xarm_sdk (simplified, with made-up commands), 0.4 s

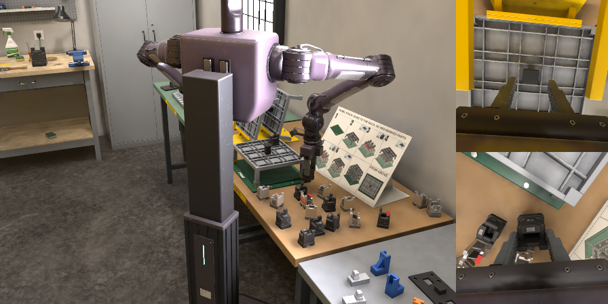R 336 -199 86, -1 0 -100, 99 -11 -1, 43. L 629 303 185, 66 -57 -49, 65 76 0, 50. Base. Camera -1256 -723 906, 79 45 -41, 49 -87 -2
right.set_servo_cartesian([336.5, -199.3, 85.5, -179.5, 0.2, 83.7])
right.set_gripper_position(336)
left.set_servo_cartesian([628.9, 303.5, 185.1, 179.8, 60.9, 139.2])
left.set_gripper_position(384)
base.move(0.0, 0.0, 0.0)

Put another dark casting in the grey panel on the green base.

right.set_servo_cartesian([346.3, -176.0, 155.3, -179.9, -0.2, 100.1])
right.set_gripper_position(247)
left.set_servo_cartesian([628.3, 303.0, 185.5, 179.7, 60.9, 139.1])
base.move(0.0, 0.1, 0.0)
